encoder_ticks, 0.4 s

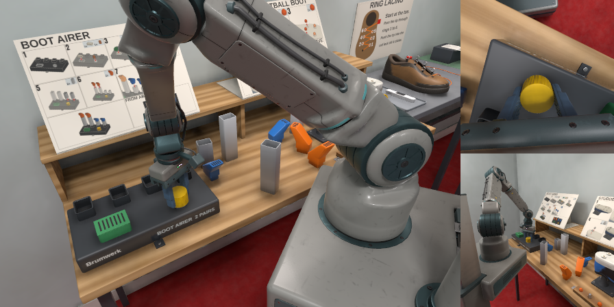R joints -38 46 -42 120 57 36 138, 500 41 74, 0 0 -100, 6 100 0, 46. Torso joints 577. Base. Camera 79 495 603, 41 -72 -56, -88 -46 -5
1621,2572,1567,3415,2699,2462,3613,46,577,0,0,2048

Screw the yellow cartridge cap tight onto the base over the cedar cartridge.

1615,2575,1563,3415,2701,2464,3630,38,577,0,0,2048
